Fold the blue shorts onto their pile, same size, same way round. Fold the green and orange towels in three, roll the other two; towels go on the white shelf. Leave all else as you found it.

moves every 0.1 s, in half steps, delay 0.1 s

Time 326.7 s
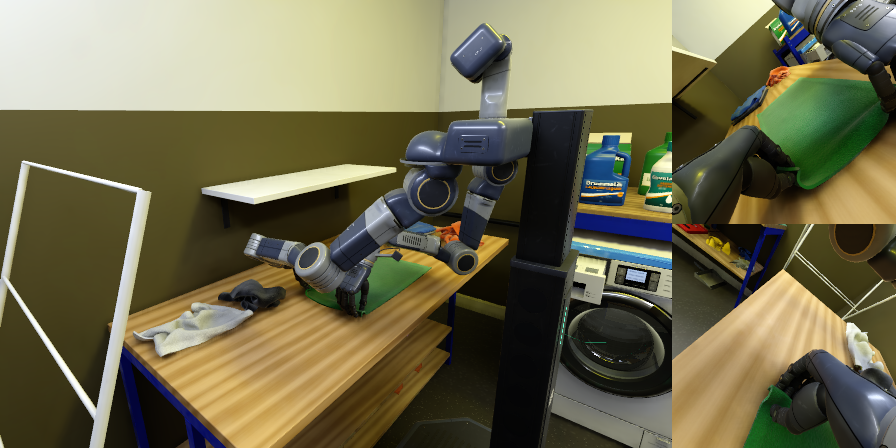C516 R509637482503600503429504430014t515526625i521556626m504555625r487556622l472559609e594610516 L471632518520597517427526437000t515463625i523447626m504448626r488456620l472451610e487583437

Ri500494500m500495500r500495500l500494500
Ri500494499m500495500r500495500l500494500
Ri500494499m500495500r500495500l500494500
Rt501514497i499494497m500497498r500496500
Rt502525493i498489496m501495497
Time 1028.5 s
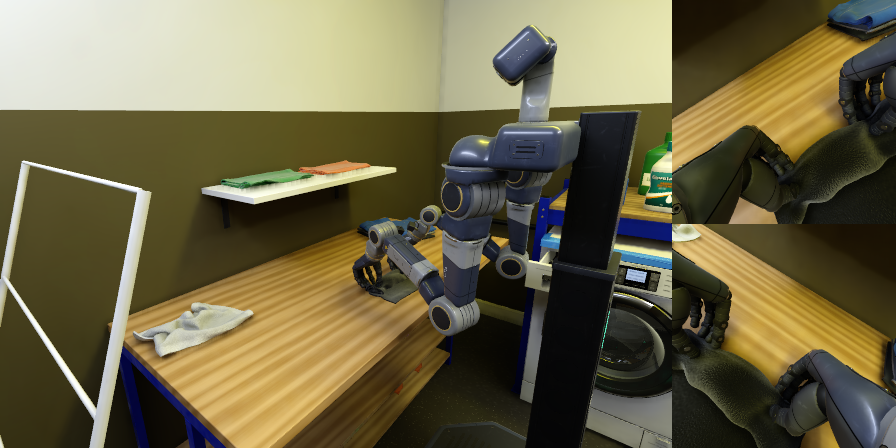C516 R550635552494597478419508558013t516526624i521554626m504554626r487551622l472550609e638616517 L526635526522597507565491425014t516477625i522450626m504446626r487449622l472450609e566615440

Ri500493499m500494500 Li499502499m500507499r500504500
Rm500494499 Lt499491499i499503499m500501499
Rt500512498i499493497m500497498 Lt500479495i499508496m500503497
Rt501525493i498489495m500494496 Lt501469490i499512494m501506496
Rt502535488i498485493m501492495 Lt502467488i498515493m501508496
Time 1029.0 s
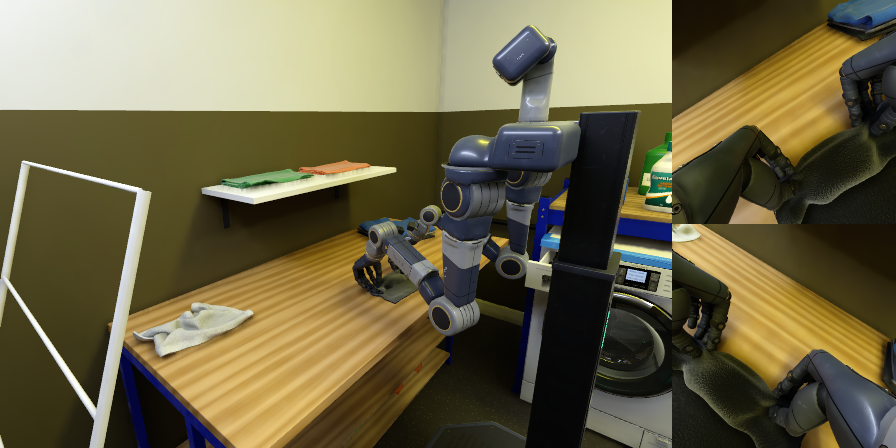C516 R550635552494597478419508558007t516526625i521546624m504550625r487548622l472549609e638616517 L526635526522597507565491424004t516470624i520452624m504450624r487452622l472451609e566615440

Ri498487494m501491496
Rt502532488
Rt502532488i499485493 Lt502471488m500506497
Rt502533488m501489495 Lt502470488m500507497
hold
hold
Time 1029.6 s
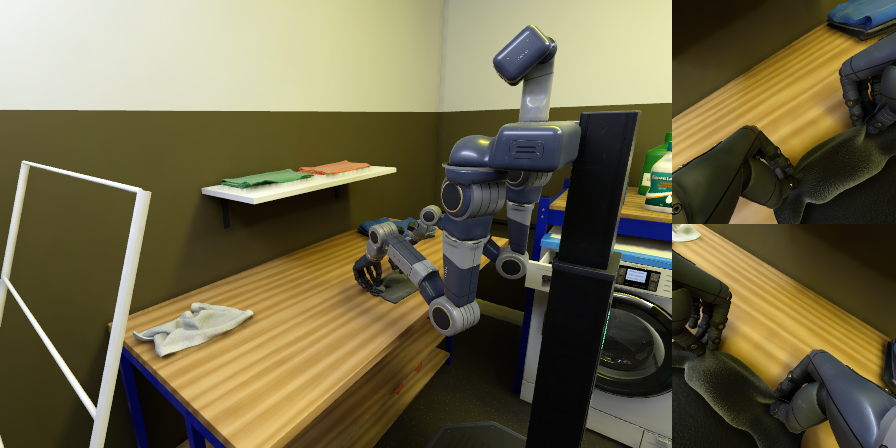C516 R550635551494597478419508558004t516529625i520547625m502549626r487547622l472549609e638616517 L526635526522597507565491424002t517469624i521452625m504453624r487452622l472451609e566615440

Rt503533487
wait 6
R503502498505500504500 L504502495502498503500
R508498497509502508500 L504498492509498508500
R509492496511504514500 L507494490512496513500
R512486493513506518500 L508488487516494515500t502470488m501507497
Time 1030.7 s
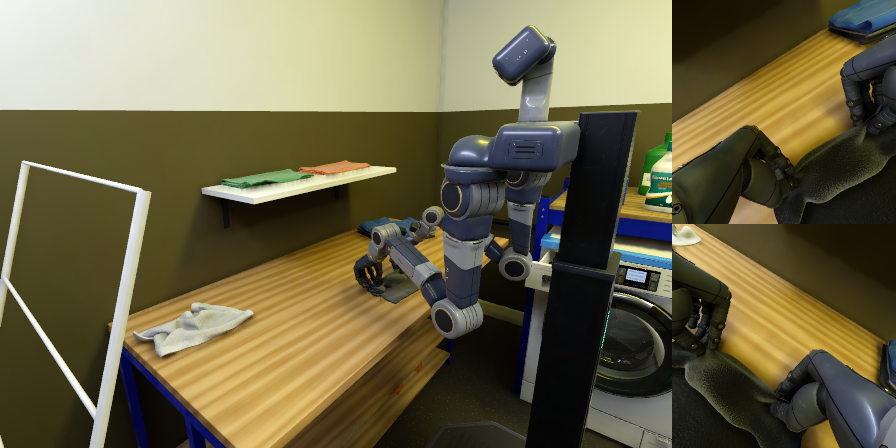C516 R551634551488598483419500559004t516530625i520548625m502549626r487547622l472549609e641616511 L526634525516598513567499425001t517469624i521452625m504453624r487452622l472451609e568616435

R514482492513506518500 L509482486517494517500
R514478489513504518500 L512478486516496515500
R513476490512504516500 L512476486515496514500
R513476490510504513500 L512476486514496512500
R514478489510504513500i499483492e514484445 L513478488511496512500
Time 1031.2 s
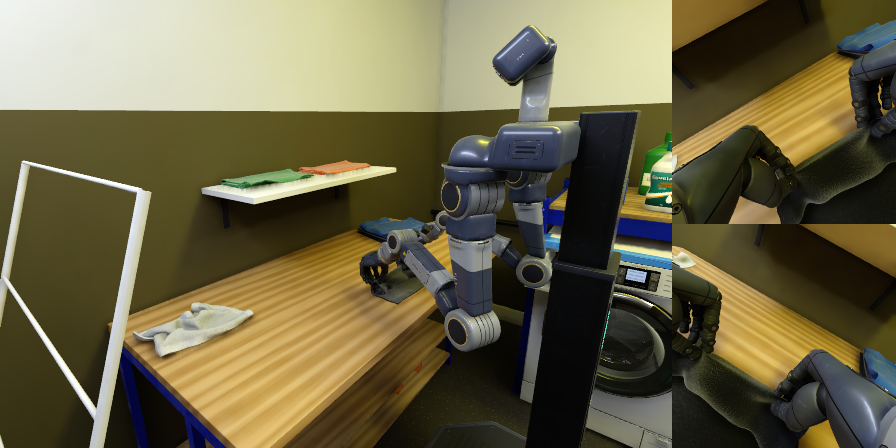C516 R553628549473596494423482561003t516531625i520548625m501550627r487547622l472549609e646614495 L529628522503596528569519430001t517468624i521452625m505453625r487453622l472451609e572615422

R516480488510504513500e516480438 L513480488511496512500
R516482485511502514500e519478439 L515484484511498512500
R518486484511502514500 L518488484513498510500
R518488484510504513500 L518488484513496510500e502488452
R518490484508504511500 L518490484510496510500
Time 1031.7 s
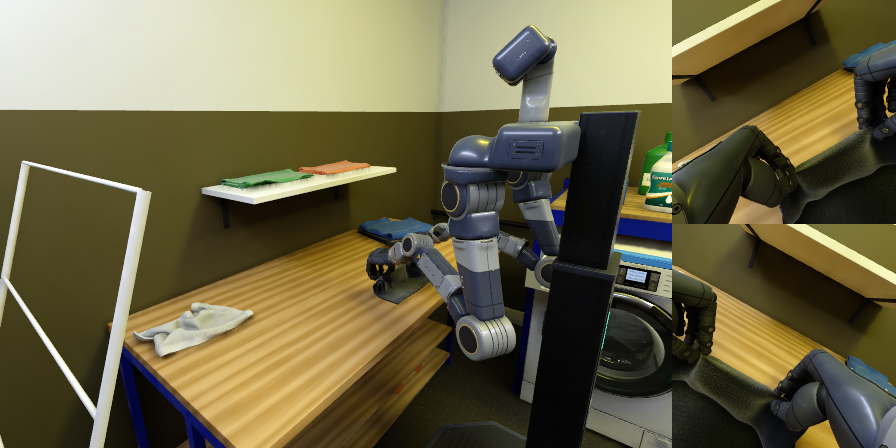C516 R557623546461592504428466561003t516532624i521550625m501550627r487547622l472549609e652607478 L533624519491592539568534435001t517468624i521451625m505453625r487453622l472451609e574612410

R515494486507502510500 L515494486509498508500
R513496490506502508500 L512496489506498505500
hold
hold
hold
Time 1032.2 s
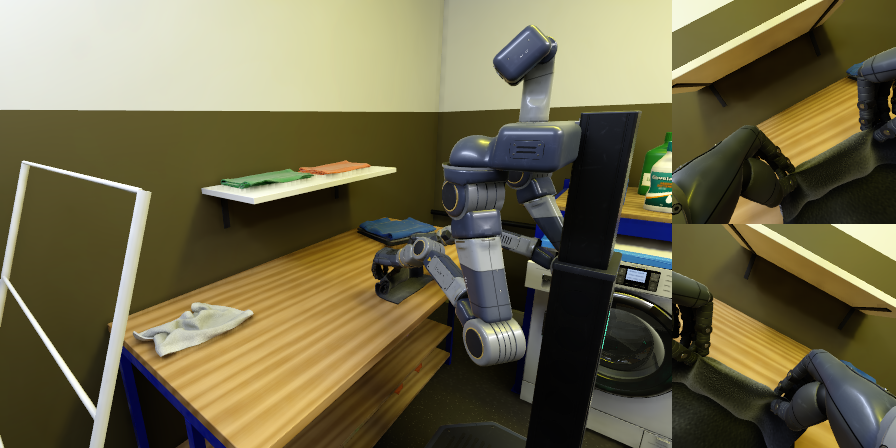C516 R559622544456589509431460561003t517532624i521550625m501550627r487547622l472549609e656603473 L535622517487589543567540438001t517468624i521451625m505453625r487453622l472451609e574610404

R506500495501500502500 L505500496501500502500
R511500492502500503500 L511500492505500504500
R515502486504502505500 L515502486506498505500
R518502484504502509500 L517504483506498505500
R520504483506502508500 L519504481508498507500
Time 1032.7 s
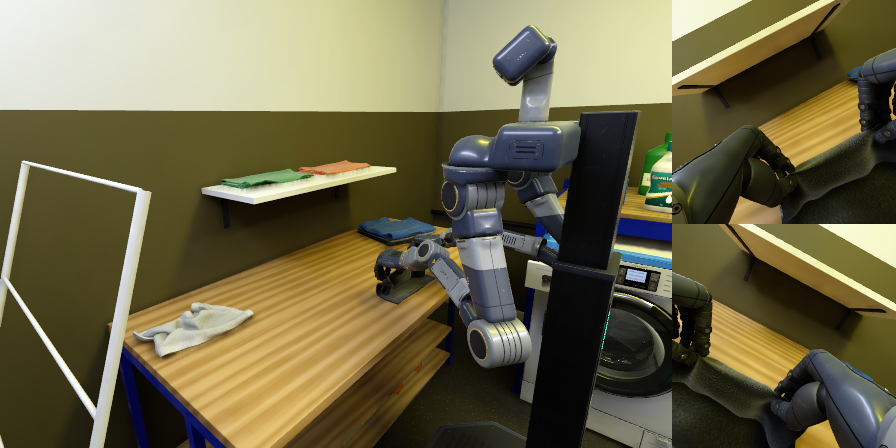C516 R562623541452587511433456560003t517532624i521550625m501550627r487547622l472549609e661599469 L537623514484587546567544440001t517468624i521451625m505453625r487453622l472451609e575608399

R520506483506502508500 L520506483508498507500
R520508483507502510500 L520510483508498507500
R520510483507502510500 L520510483509498508500
R518514484507504510500 L518512484509496508500
R518516484507504510500 L518516484509498508500
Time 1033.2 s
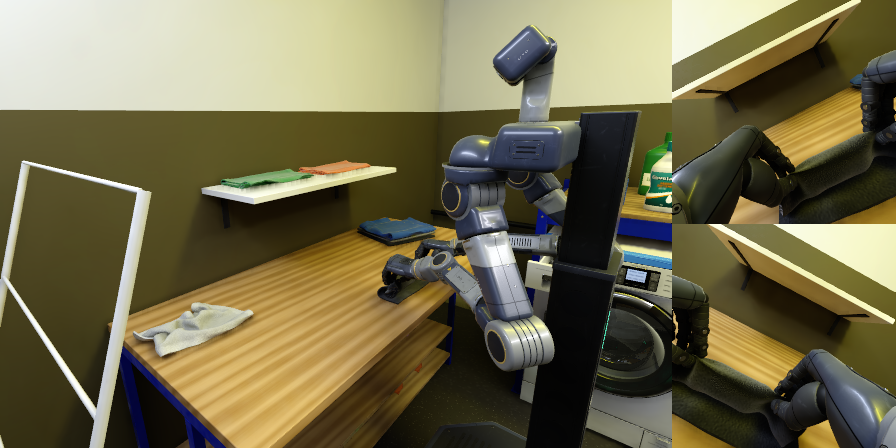C516 R567625537446582518439447558002t517533624i521550626m501550627r487547622l472549609e673591467 L542625510476582552565553446001t517468624i521451625m505453625r487453622l472451609e581602391

R516518485507502510500t502530488 L516518485509498508500
R516518488507502510500 L515518486508498507500
R513518490506502508500 L512518489508498507500
R510518490506502508500 L510518490508498507500
R510516493505502506500 L508516494505498506500
